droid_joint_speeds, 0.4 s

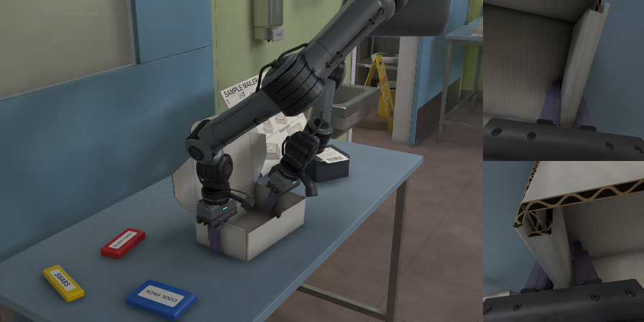R joints 20 2 -90 74 25 -85 97, 308 56 875, 36 -23 -90, 55 84 0, 30. L joints 48 37 -88 72 -55 -22 82, 433 265 866, -1 -1 -100, 56 83 -1, 13. Torso joints 658. Base. Camera 252 1482 1574, 9 -92 -37, -100 -9 -2

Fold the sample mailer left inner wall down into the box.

[0.00, 0.00, 0.00, 0.00, 0.00, 0.00, 0.00, 0.68, -0.05, 0.10, 0.01, 0.13, 0.18, -0.03, -0.05, 0.89, 0.000, 0.000, 0.000, 0.000]
